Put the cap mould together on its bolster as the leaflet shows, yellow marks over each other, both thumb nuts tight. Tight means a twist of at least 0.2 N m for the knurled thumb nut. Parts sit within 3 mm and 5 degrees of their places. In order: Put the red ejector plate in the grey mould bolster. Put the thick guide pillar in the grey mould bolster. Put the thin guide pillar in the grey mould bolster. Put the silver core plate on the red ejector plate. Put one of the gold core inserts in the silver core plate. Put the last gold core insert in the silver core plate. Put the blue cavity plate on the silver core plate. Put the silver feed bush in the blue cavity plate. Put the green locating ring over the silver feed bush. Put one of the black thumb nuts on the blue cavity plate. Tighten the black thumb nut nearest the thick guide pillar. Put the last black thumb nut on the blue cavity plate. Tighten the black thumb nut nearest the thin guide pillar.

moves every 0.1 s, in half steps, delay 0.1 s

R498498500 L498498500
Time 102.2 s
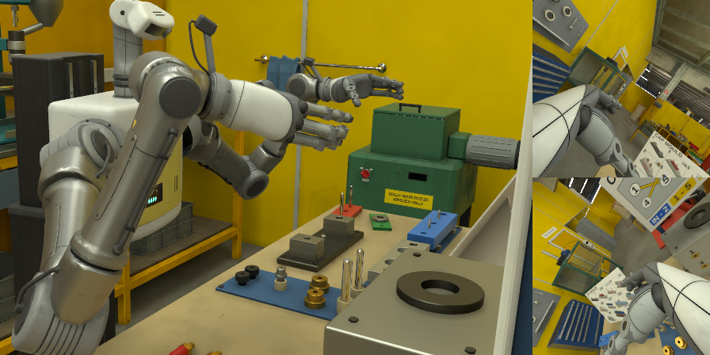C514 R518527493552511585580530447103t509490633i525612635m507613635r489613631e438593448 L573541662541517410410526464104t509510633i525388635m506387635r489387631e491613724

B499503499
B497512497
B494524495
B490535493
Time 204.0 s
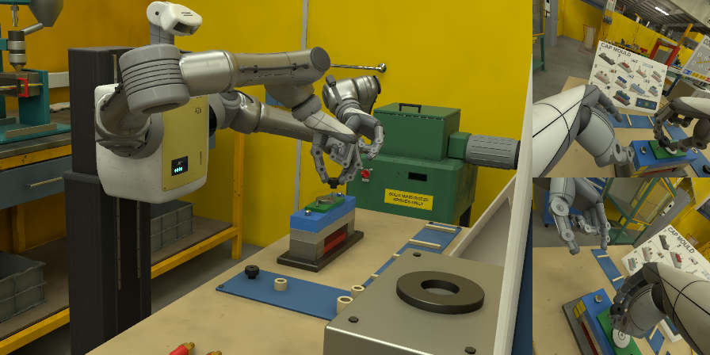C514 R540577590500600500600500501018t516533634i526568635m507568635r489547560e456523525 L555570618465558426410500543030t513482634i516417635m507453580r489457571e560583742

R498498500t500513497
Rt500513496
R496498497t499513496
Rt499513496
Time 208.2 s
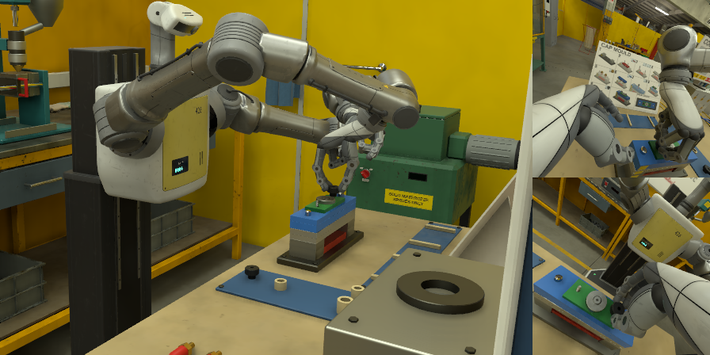C514 R541582589499600498412500548017t516534633i526568635m506567634r489547560e488511555 L556570618465558426410500543030t513482634i516417635m507453580r489457571e560583742

R498500500502618498500t498517494
R498500500502618498500t498517495
R496500497502620498500t498518495m501493498
R498500500503620496500t498518495e405480456
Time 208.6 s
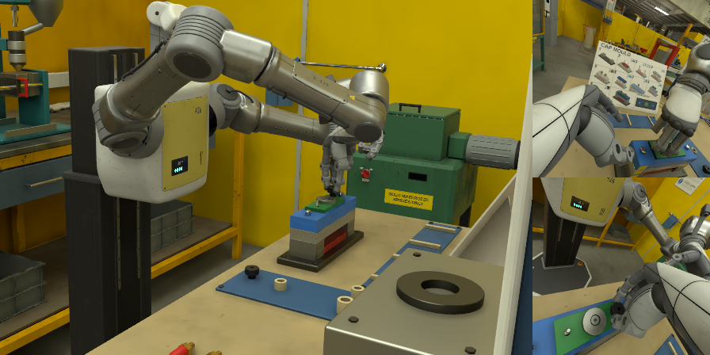C514 R541582589498600499489501599017t516534633i526568635m506567634r489547560e473508542 L555570618465558426410500543030t513482634i516417635m507453580r489457571e560583742

R498500500501618496500t497518494e411480465
R498498500503592496500t498518494e437486479
R498498500503546496500t498518494
Rt498518494
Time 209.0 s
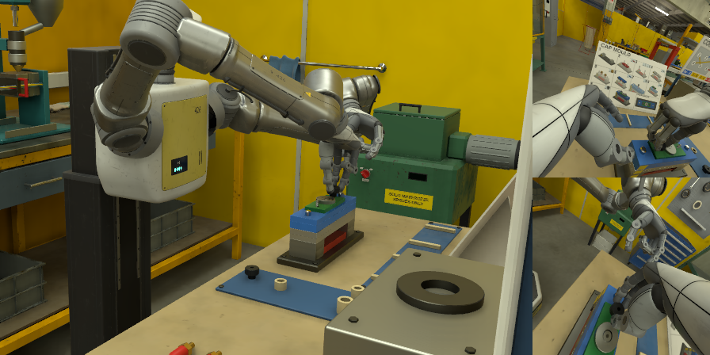C514 R540582589499600501558500582017t516533634i526568635m507567635r489547560e455503536 L555570618465558426410500543030t513482634i516417635m507453580r489457571e560583742

Rt497515496i498492498m500494498
Rt497513496i499493498m500495498
R500500502500498500500t498507498i499496499m500498499
R500500502500496500500t500501500i500499500m500499500
R498500500500482500500t500499500i500501500m500501500
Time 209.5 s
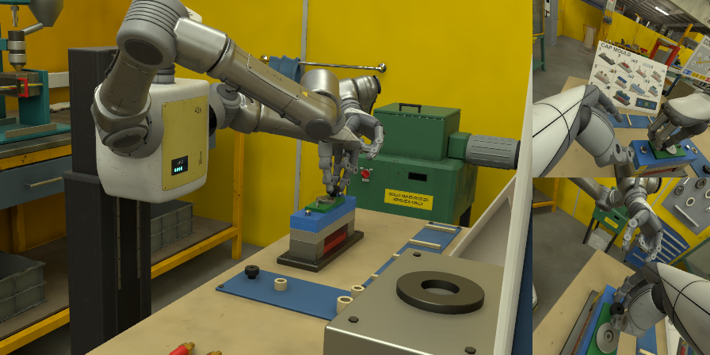C514 R541582589499600501559500581018t516533634i526568635m507567635r489547560e454503535 L555570618465558426410500543030t513482634i516417635m507453580r489457571e560583742

R498500500500462500500
R498500502500434500500i500501500m500501500
R500500500500408500500t500499500i500501500m500501500
R500500500500390500500t499495500i500505500m500505500
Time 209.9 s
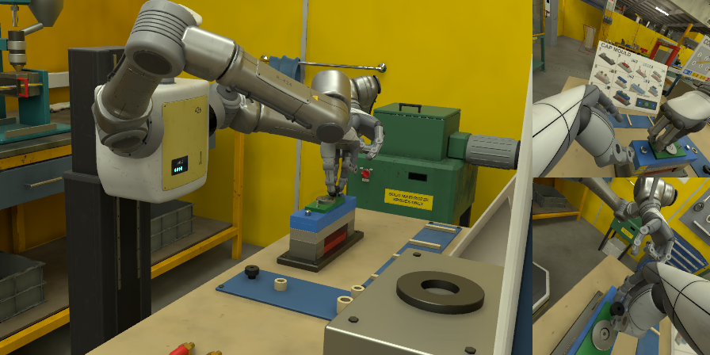C514 R541582589499600500535500594021t515532634i527570635m507569635r489547560e459508534 L555570618465558426409500543030t513482634i516417635m507453580r489457571e560583742

R500500502500384500500t499494500i499507500m500508500r500498505
R497498504500384502500m500508499
R499498504498384502500i499502500m500503500r500499506e598520567
R499498504498384502500r500499506
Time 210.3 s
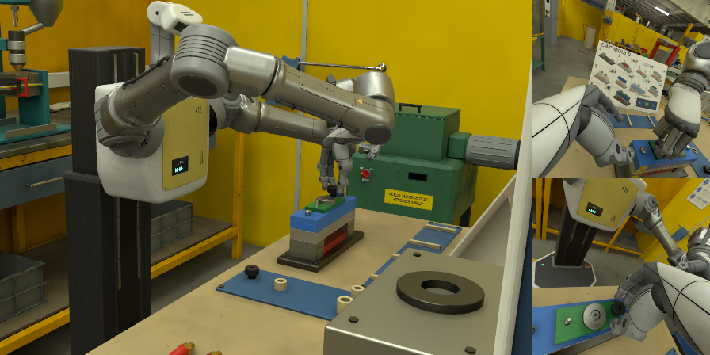C514 R541582589500600501455499589034t515526634i526576636m507576635r489545564e477516540 L556570618465558426410500543030t513482634i516417635m507453580r489457571e560583742

R499498504498384502500r500499505
R498498502498384502500m500499500r500498504e561496570
R498498502496384501500r500499502e546472575
R497498504496384499500e527448577
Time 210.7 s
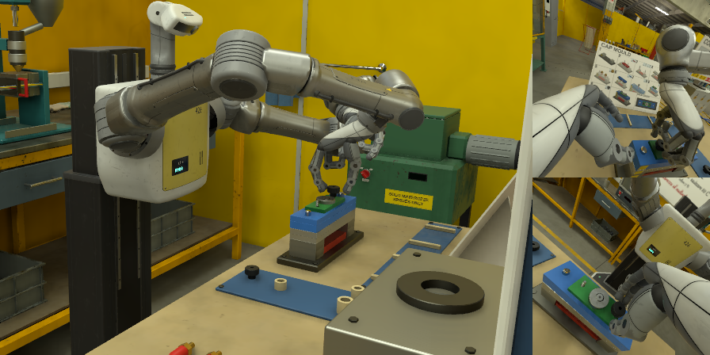C514 R541582589500600501403500526034t514526634i525576636m507576635r489544570e491517553 L556570618465558426410500543030t513482634i516417635m507453580r489457571e560583742

R497496504496384499500e511442568
R498494502496382499500
R498496500498382500500e487458524
R498498498498384500500
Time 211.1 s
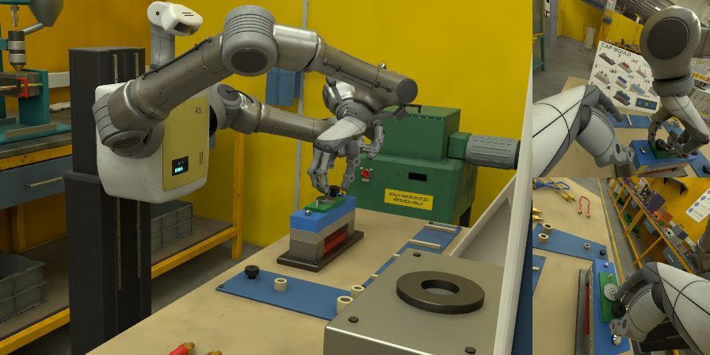C514 R541582590500600500417500445034t514526634i525576636m507576635r489543571e493506565 L556570619465558426410500543030t513482634i516417635m507453580r489457571e560583742

R496496499498384498500
R496496499498384498500
R496496499498382498500
R496498501500382498500
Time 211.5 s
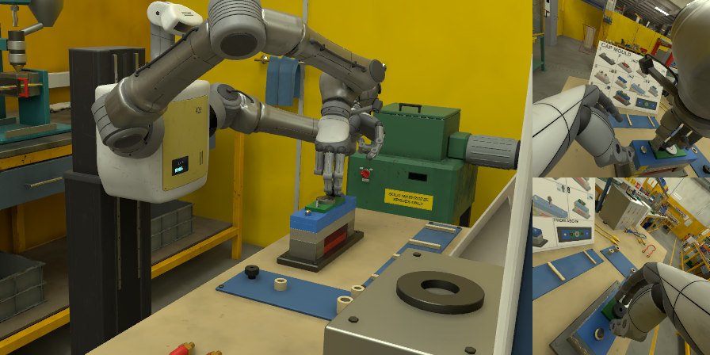C514 R541582589500600500486500401034t514526634i525576636m507576635r489543571e485499562 L556570618465558426410500543030t513482634i516417635m507453580r489457571e560583742

R496496501500382498500
R496496499500384498500
R496498499502384498500
R496498499502384498500e412540412
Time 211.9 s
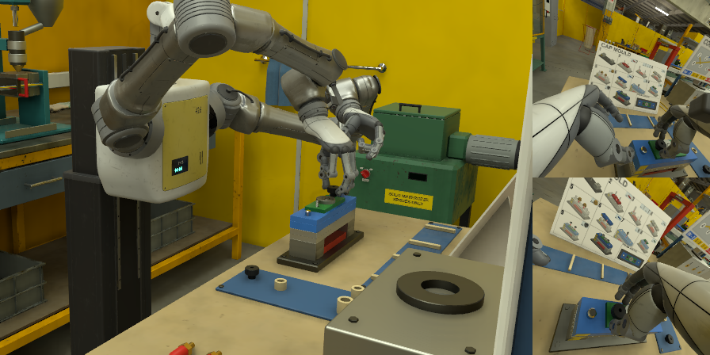C514 R541582590499600500565500424034t514526634i525576636m507576635r489543571e471499548 L556570618465558426410500543030t513482634i516417635m507453580r489457571e560583742

R496498499502384498500
R498496500503408496500
R498496498503454496500
hold
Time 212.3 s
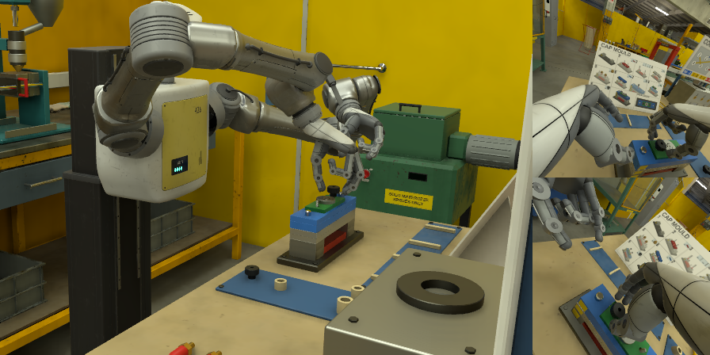C514 R541582589499600499600501492034t514526634i525576636m507576635r489543571e456508532 L555570618465558426410500543030t513482634i516417635m507453580r489457571e560583742

R499498504502498498500
hold
hold
Rt500503500i500496500m500497500
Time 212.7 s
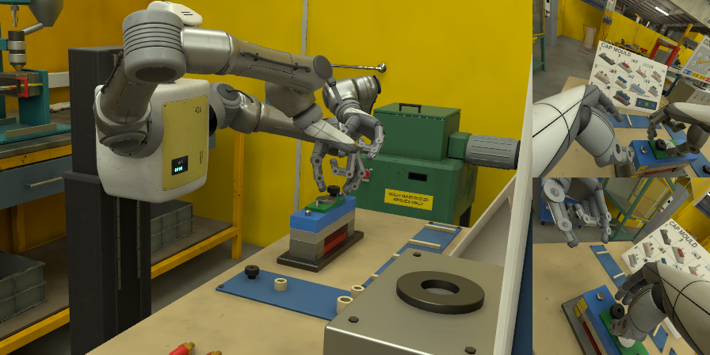C514 R541582589500600500600500498034t514526634i525576636m507576635r489543571e455510531 L556570618465558426410500543030t513482634i516417635m507453580r489457571e560583742

Rt501506500i500492500m500493500
Rt501509500i500490500m500490500
Rt502510500i500494500m500490500
Rt500498500i500494500m500495500
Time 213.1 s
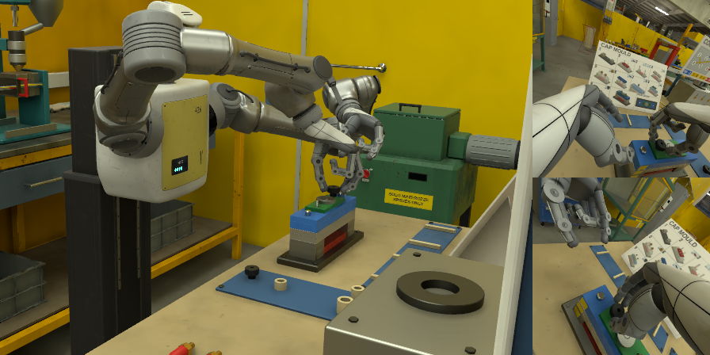C514 R541582589500600500600500498023t515530634i526569636m507570635r489543571e454510531 L555570618465558426410500543030t513482634i516417635m507453580r489457571e560583742

Rt500503499i500497499m500499499
Rt501511497i499494498m499496498r500500498
Rt502520494i498492497m499493496r500500497
R496498501500512500500t502522493i498491497m499492496r500500497
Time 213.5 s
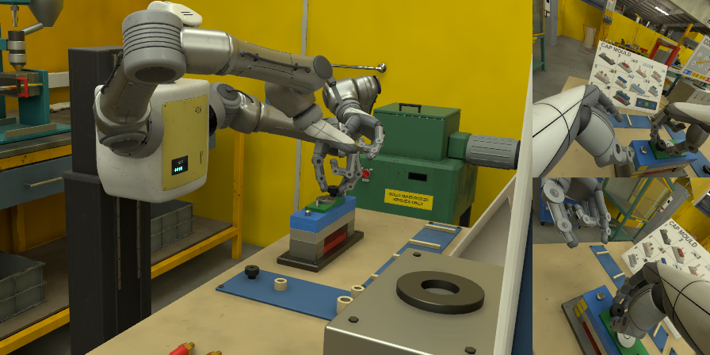C514 R541582589500600500600500498019t515530634i526566635m507566635r489543571e454510531 L556570618465558426410500543030t513482634i516417635m507453580r489457571e560583742

R498498502500536500500t502522494i498490497m500492497r500500497
R498498502500564500500t502520494r500500497e542462543
R498498502500592502500t502520494r500500497
R498498500498610502500t502520493r500500497
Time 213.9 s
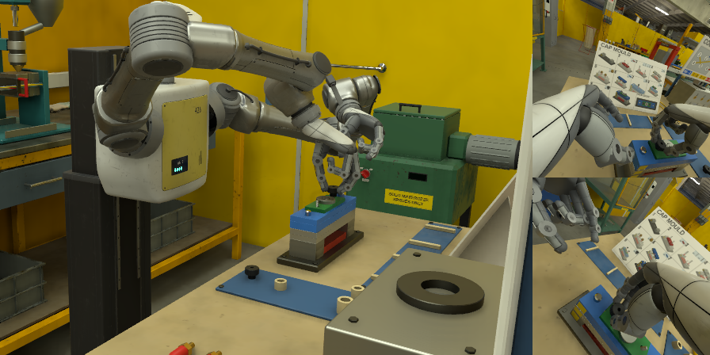C514 R541582589500600501596501474017t516532634i525566636m507566635r489543567e458506535 L555570618465558426410500543030t513482634i516417635m507453580r489457571e560583742

R498498500498618502500t501520494i498489496m500491496r500501497e592466588
R498498500498618502500t501520494r500501497
R498500502498618502500t501520493
R496500501498618502500t501520494r500501498e577508571
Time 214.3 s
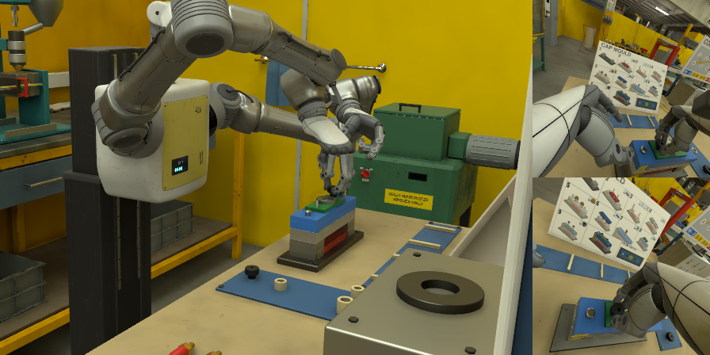C514 R540582589500600502546502411017t515532634i525566635m507565635r489544563e474499551 L556570618465558426410500543030t513482634i516417635m507453580r489457571e560583742

R496498501498618502500t501521494i499490497
R496498501498618502500t501520494r500501499e557518553
R496500501500616502500t501520494r500502499e546516544
R498500502500616502500t501520494
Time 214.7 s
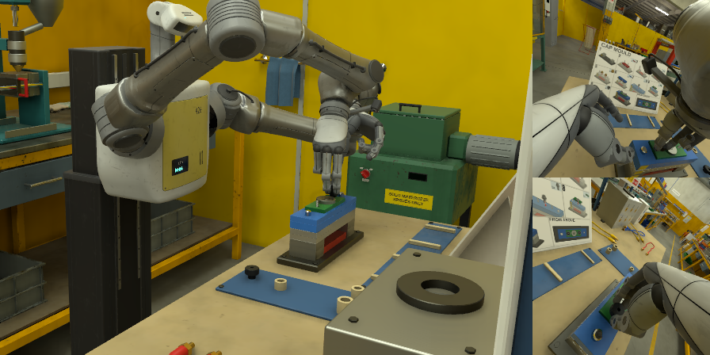C514 R540582589501600501463501407017t515532634i526566635m507565635r489545561e487501563 L556570618465558426410500543030t513482634i516417635m507453580r489457571e560583742

R498500502502618500500t501520494e528536502
R498500500502616500500t501520493
R496500499502616500500t501520493i498489496
R498500500502616500500t501520493
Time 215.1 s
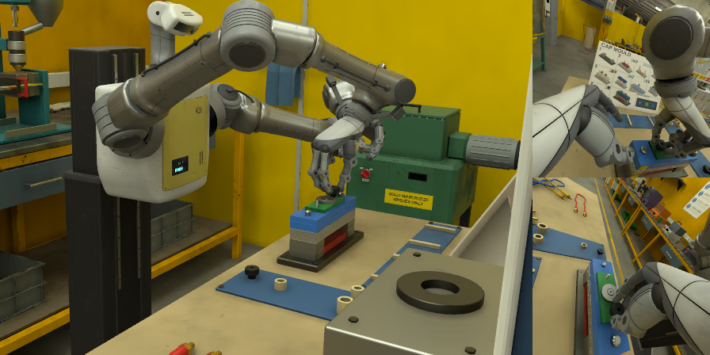C514 R540582590501600500406501467017t516532634i526566636m507566635r489547560e492506565 L556570618465558426410500543030t513482634i516417635m507453580r489457571e560583742

R498500500502618500500t501520494
R498498500502616500500t501520494
R498498500502616498500t501520494
R498500500502618498500t501520494m499492497
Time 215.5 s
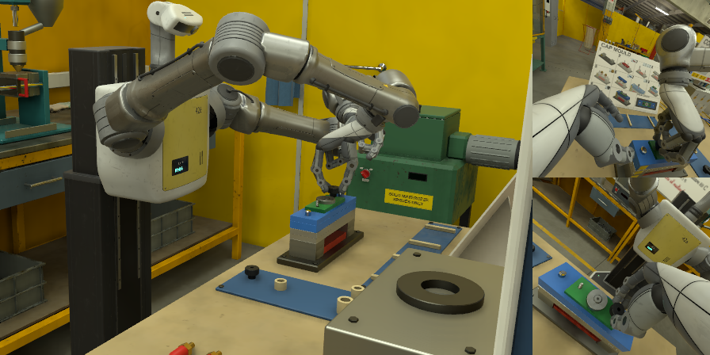C514 R540582590500600499413500548017t516532634i527565635m507565635r489547560e488511555 L556570618465558426410500543030t513482634i516417635m507453580r489457571e560583742

R498498500502618498500t501520494e422484441
R498498500502618498500t502520494i497490497
R498498500500618498500t502520494
R498500498501616496500t502521494e410490453
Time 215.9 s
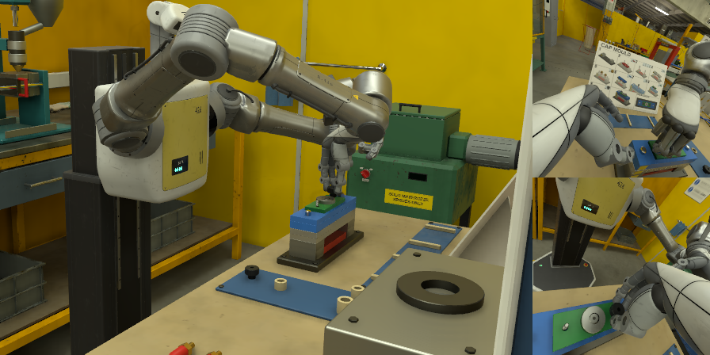C514 R541582590499600499469501595017t515532634i527565635m507565635r489547560e472507542 L555570618465558426410500543030t513482634i516417635m507453580r489457571e560583742

R498500498501618496500t502521494e415488464
R498498498503592496500t502520494
R500498500503546496500t501520494e473492494
R500498502t501519494i498488496
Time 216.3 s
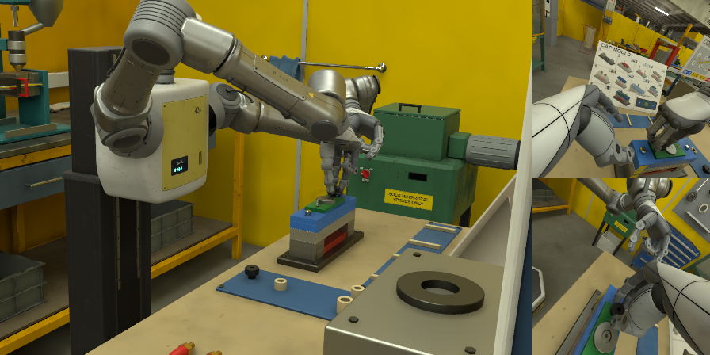C514 R541582589499600500555501583017t516533634i526566636m507566635r489547560e456502536 L555570618465558426410500543030t513482634i516417635m507453580r489457571e560583742

Rt501520493i498489496
Rt501520493
R498498502498496498500t501510497i499494498m500496498
R498498502498494500500t500500501i500500501m500499500
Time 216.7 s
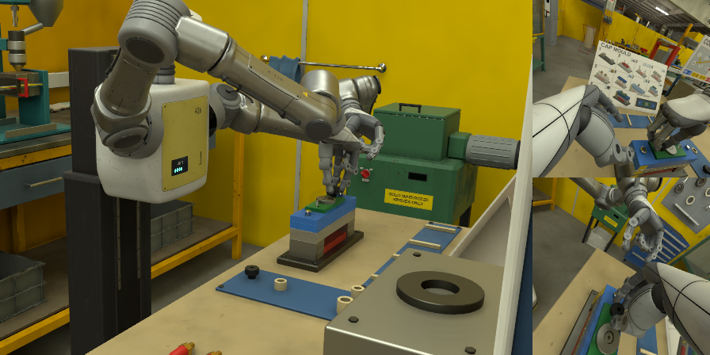C514 R541582590499600500560500580017t516532634i526566636m507565635r489547560e454502536 L556570618465558426410500543030t513482634i516417635m507453580r489457571e560583742

R498498500500480500500t500499500i500501500m500501500
R498498500500462500500
R498498500500436500500t500500499i500501499m500501499
R498498500500408500500t500499500i500501500m500501500
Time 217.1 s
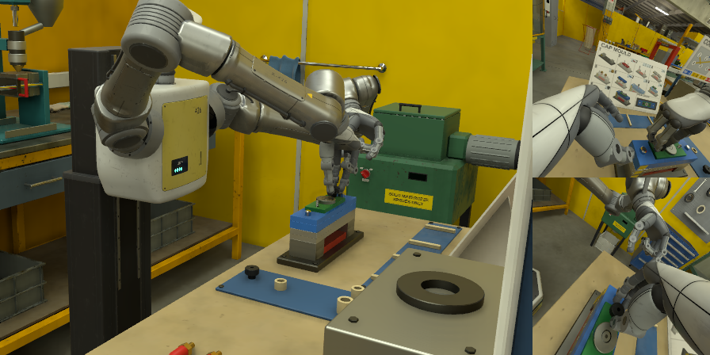C514 R541582589500600500547500588021t515530634i526568636m507567635r489547560e456505535 L555570618465558426410500543030t513482634i516417635m507453580r489457571e560583742

R500500500500390500500t499495500i499505500m500506500
R500500502500384500500t499493500i499509499m500510500r500498505e602536541
R498500502500384502500t499496500i499509499m500509500
R497498504498384502500i500504500m500504500r500499506
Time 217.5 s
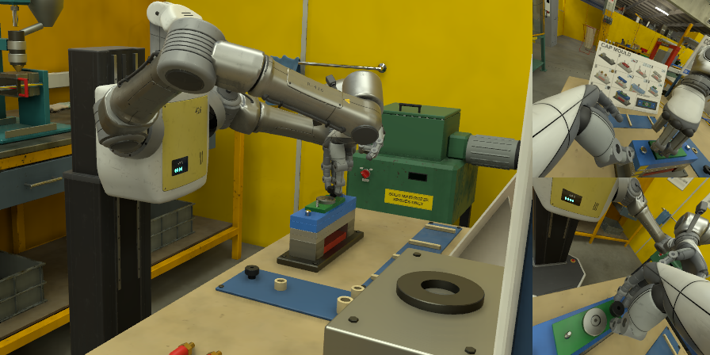C514 R541582589501600500475500597030t515526634i525573636m507572635r489546561e472514538 L556570618465558426409500543030t513482634i516417635m507453580r489457571e560583742

R498498502498384502500i500499500r500499506
R500498502496384501500t500501500m500499500r500499505e577504573
R500500502496384501500r500498504
R497498504496384501500r500499502e547480569
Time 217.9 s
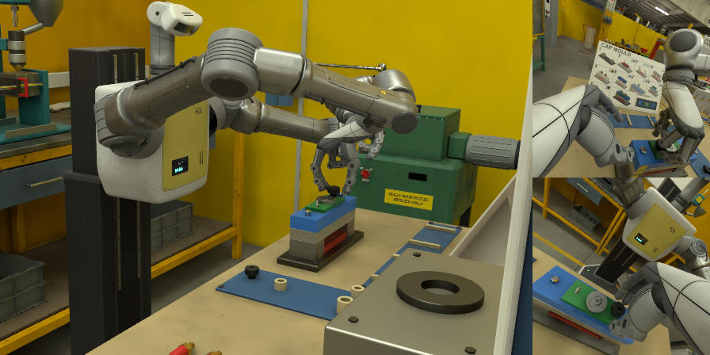C514 R541582589501600501411501546035t514525634i525576635m507577635r489544569e488517550 L556570618465558426410500543030t513482634i516417635m507453580r489457571e560583742

R497498504496384499500e528456571
R497498504496384499500e512440570
R496496501496384499500
R496496499496384499500e487456526
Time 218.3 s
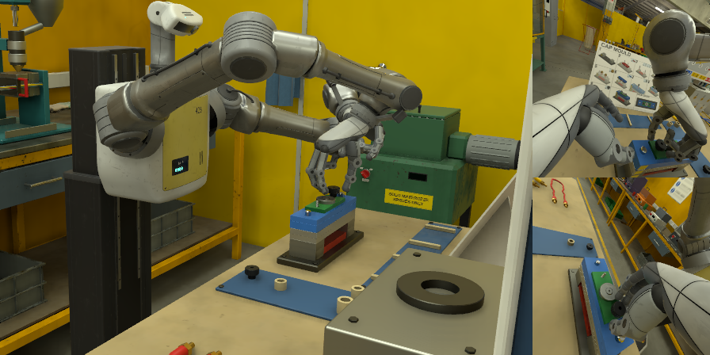C514 R541583590501600502407501464034t514525634i525576635m507576635r489543571e493508563 L556570618465558426410500543030t513482634i516417635m507453580r489457571e560583742

R498498498498384500500
R498498500498382500500
R496496499498382498500e456468477
R496496499498384498500
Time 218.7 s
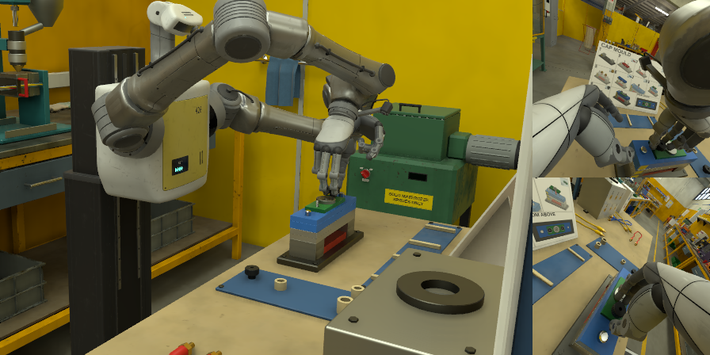C514 R541583590499600501465501406034t514525634i525576635m507576635r489543571e488500564 L556570618465558426410500543030t513482634i516417635m507453580r489457571e560583742

R496496501498384498500
R496498499500384498500
R496498499500384498500
R494498499502382498500
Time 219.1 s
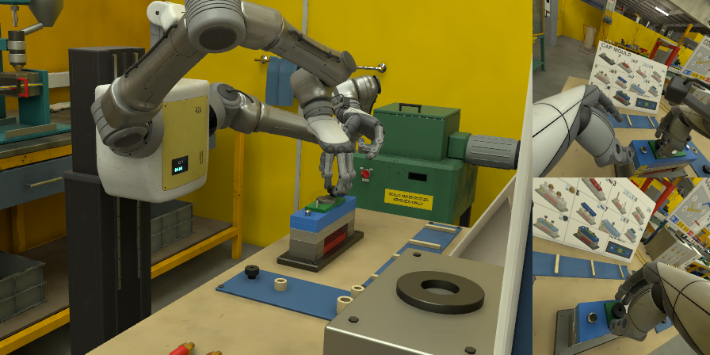C514 R541582590499600500547501412034t514525634i525576635m507576635r489543571e475497554 L556570619465558426410500543030t513482634i516417635m507453580r489457571e560583742

R494498501503382496500
R494500499503384496500
R496498497501410496500e437548438
R498498498503454495500
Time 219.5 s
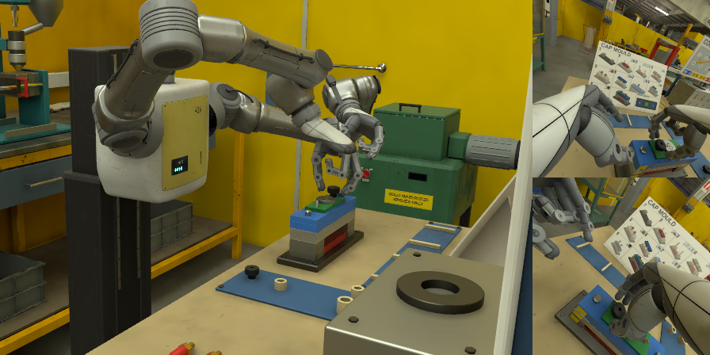C514 R540583590498600499597502477034t514525634i525576635m507576635r489543571e459506535 L555570618465558426410500543030t513482634i516417635m507453580r489457571e560583742

hold
R499498504502498498500
hold
hold
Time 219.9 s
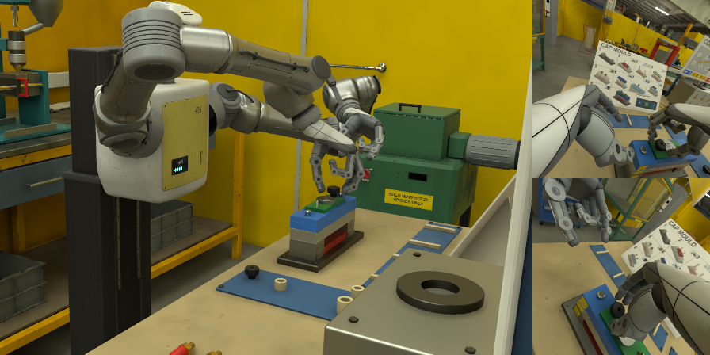C514 R541582589500600500600500498034t514525634i525576635m507576635r489543571e454509531 L556570618465558426410500543030t513482634i516417635m507453580r489457571e560583742

hold
hold
R497500504
hold
hold
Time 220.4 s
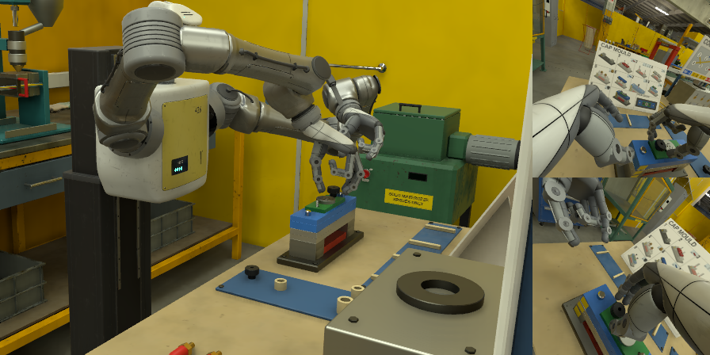C514 R540583590500600500600500497034t514525634i525576635m507576635r489543571e454509531 L555570618465558426410500543030t513482634i516417635m507453580r489457571e560583742

R498498502
hold
Rt500502500i500499500m500499500
Rt501505500i500496500m500495500
Rt501508500i500492500m500492500
Rt502510500i500490500m500489500
Rt500502500i501500500m500499500
Rt500507497i500499499m500498498r500500499
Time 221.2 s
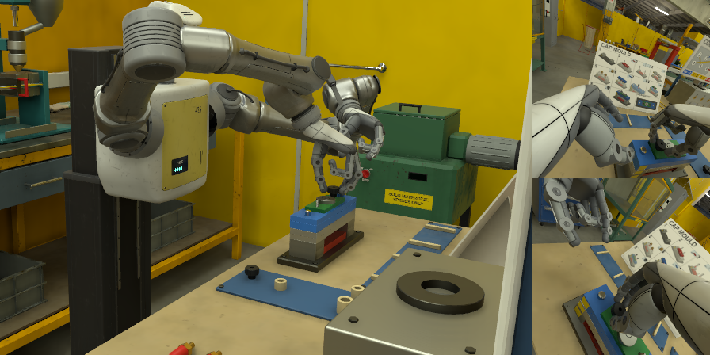C514 R540583590500600500600500497021t515532635i525569635m507569635r489543571e454509531 L555570618465558426410500543030t513482634i516417635m507453580r489457571e560583742

Rt501515495i499496498m500495497r500500497
Rt502519494i498493498m500492497
R498498502500504500500t501518494i499494498r500500497
R498498502500524500500t501518494i499493498m500492497r500500497
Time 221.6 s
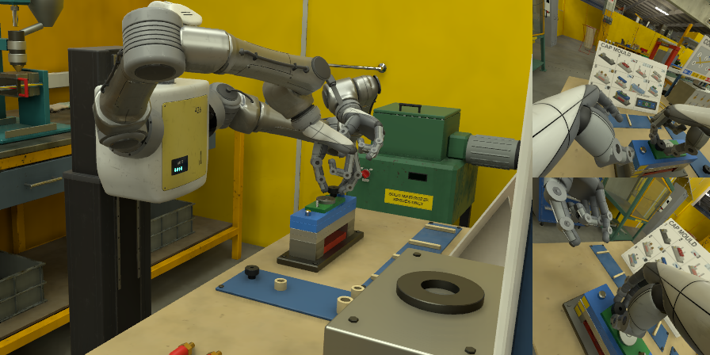C514 R540583590500600500600500497018t516534634i525568635m507568635r489543569e454509531 L555570618465558426410500543030t513482634i516417635m507453580r489457571e560583742

R500498502500548500500t501518495r500500497
R500498502500578502500t501517495i499492498r500500497e556458554
R502498502500604502500t501517495m499491497r500501497
R502498500498616500500t501517494r500501497
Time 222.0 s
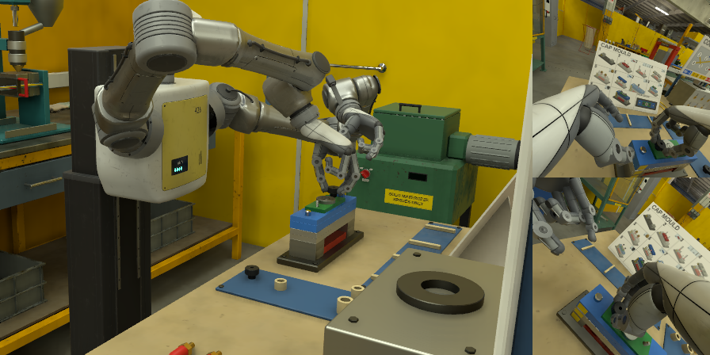C514 R540583590500600501594501465017t516535634i526568635m507569635r489543565e460504537 L555570618465558426410500543030t513482634i516417635m507453580r489457571e560583742

R500498500496618499500t501518494i499493498r500501497e594474591
R500498498496618501500t501518494m500492497r500501498
R500498498498618502500t501519494
R498498498498618502500t501519494r500502499e571518562
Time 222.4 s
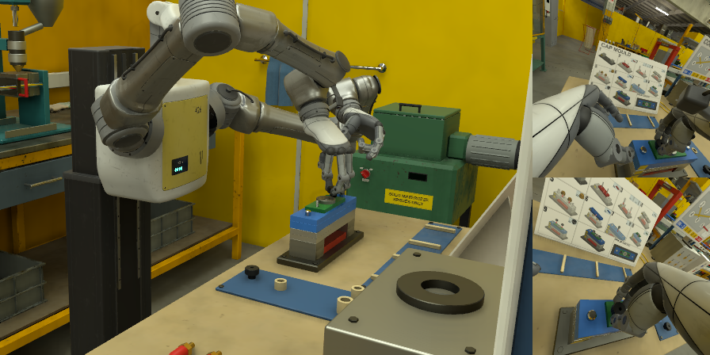C514 R541583590501600501536500407017t516534634i526567635m506568635r489545561e478498554 L556570618465558426410500543030t513482634i516417635m507453580r489457571e560583742

R498498498498618502500t501519494
R498500498500616502500t501519494e549516549
R496500497500616502500t501518494e537516536
R496498497500618500500t501518494
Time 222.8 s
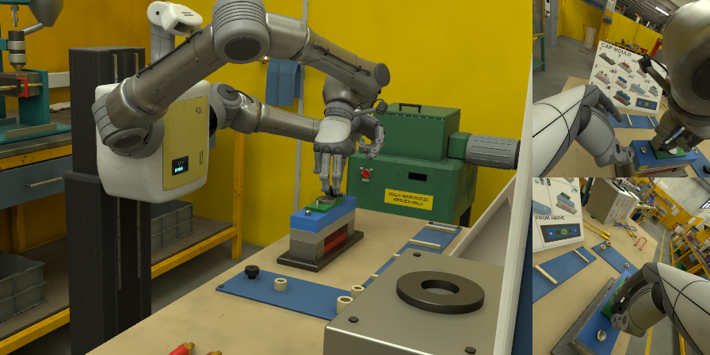C514 R541583590500600500453500411017t516534634i526567635m507568635r489547560e489501566 L556570618465558426410500543030t513482634i516417635m507453580r489457571e560583742

R497498495500618500500t501518494
R497498495500618500500t501518495e509538475
R496498497500616500500t501518494
R494498499502618500500t501518494
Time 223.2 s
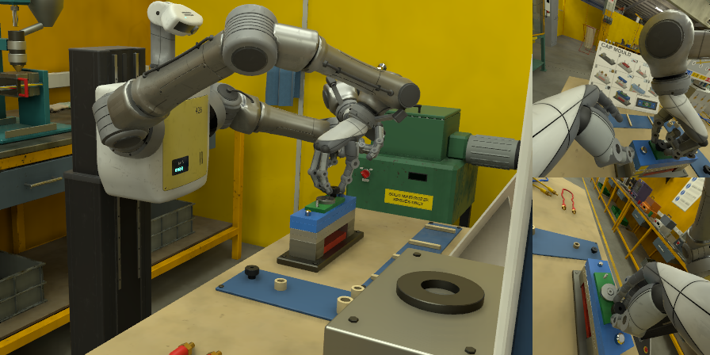C514 R541583589500600499406499467017t516534634i526567635m507568635r489547560e493507565 L556570618465558426410500543030t513482634i516417635m507453580r489457571e560583742

R495500497502618498500t501518494
R496500497502618498500t501518494
R496498499502618498500t501518494
R496498499502618498500t501517494
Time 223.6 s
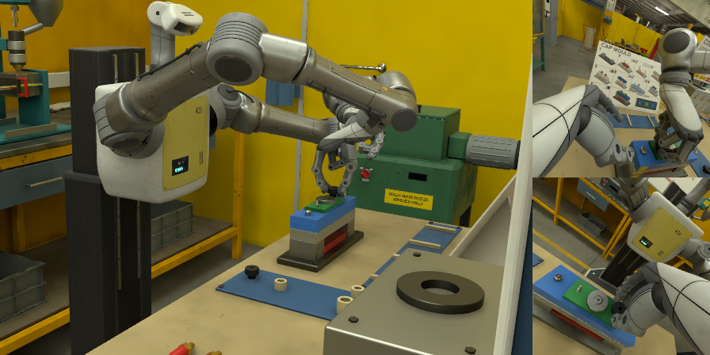C514 R541583589499600499418500558017t516534634i526568635m507568635r489547560e487511553 L556570618465558426410500543030t513482634i516417635m507453580r489457571e560583742

R496498499502618498500t501518494e414482439
R496498499502618498500t500518494
R498498500500618498500t500518495e405490446
R498498502501618496500t500518495e409492455
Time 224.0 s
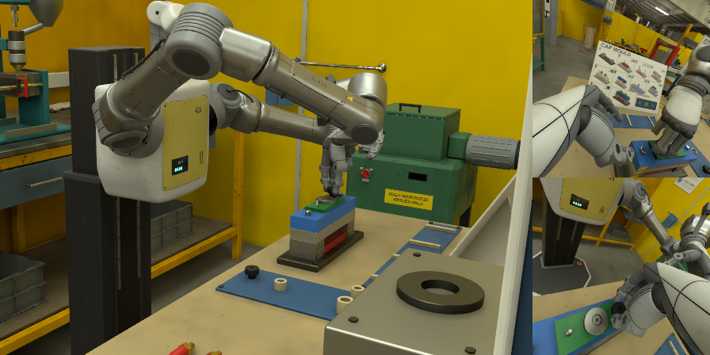C514 R540583589498600499490501599017t516534634i526567635m507568635r489547560e470506541 L555570618465558426410500543030t513482634i516417635m507453580r489457571e560583742

R498498502503610496500t500518494e422484474
R500498502503572496500t500518494
Rt500518494
R500498500500506498500t500518494
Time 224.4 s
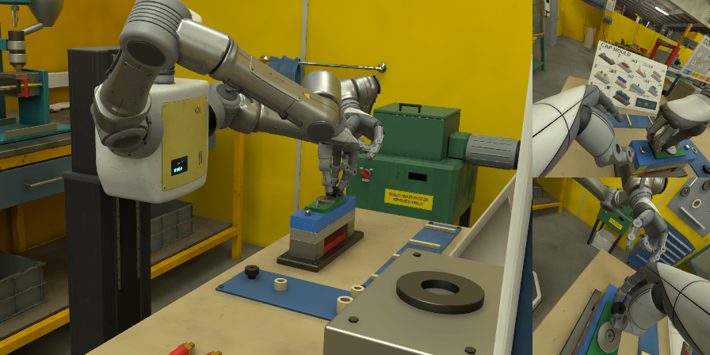C514 R540583589499600500558501581017t516534634i526567635m507568635r489547560e455503536 L555570618465558426410500543030t513482634i516417635m507453580r489457571e560584742

Rt500518494
Rt500518494
Rt500513496i499495499m500494498
R500498502500496500500t500504499i500498499m500498499
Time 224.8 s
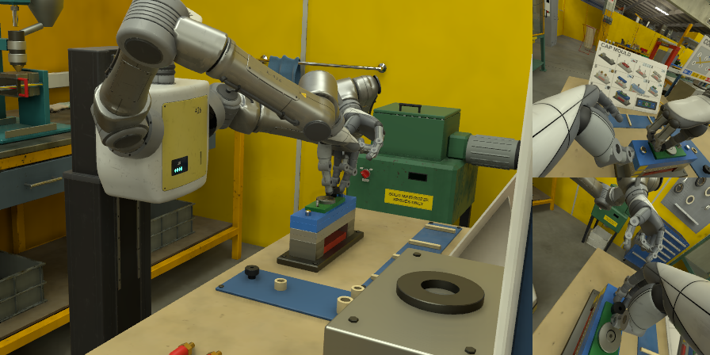C514 R540583589500600500560500580017t516534634i526568635m507568635r489547560e454502535 L555570618465558426410500543030t513482634i516417635m507453580r489457571e560583742

R500498502500488500500t500499500i500501500m500501500
R500496502500470500500
R498496500500450500500i500501500m500501500
R498496500500422500500t500500499i500501500m500501500
